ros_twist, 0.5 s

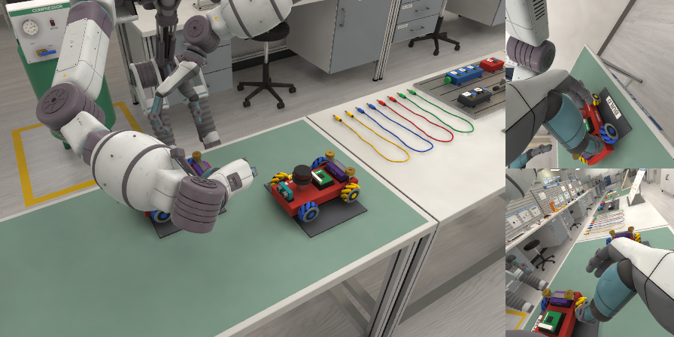R 704 -168 154, -77 3 -64, 4 100 0, 73, tips 22 11 154, 34 105 155, 9 105 154. L 442 -156 154, 44 -2 -90, 5 100 0, 74, tips 21 -11 153, 34 -104 154, 9 -108 154. Base. Camera 1369 -455 780, -67 38 -64, 50 86 -1

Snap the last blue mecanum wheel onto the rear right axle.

right_twist: {linear: {x: 0.000, y: 0.001, z: 0.002}, angular: {x: 0.00, y: 0.00, z: 0.00}}
right_gripper: {position: 0.073}
right_thumb: {thumb_x: 0.000, thumb_y: 0.000, thumb_z: 0.000}
right_index: {index_x: 0.000, index_y: 0.000, index_z: 0.000}
right_middle: {middle_x: 0.000, middle_y: 0.000, middle_z: 0.000}
left_twist: {linear: {x: -0.002, y: -0.001, z: 0.002}, angular: {x: 0.00, y: 0.00, z: 0.00}}
left_gripper: {position: 0.072}
left_thumb: {thumb_x: 0.000, thumb_y: 0.000, thumb_z: 0.000}
left_index: {index_x: 0.000, index_y: 0.000, index_z: 0.000}
left_middle: {middle_x: 0.000, middle_y: 0.005, middle_z: 0.000}
cmd_vel: {linear: {x: 0.000, y: 0.000}, angular: {z: 0.000}}
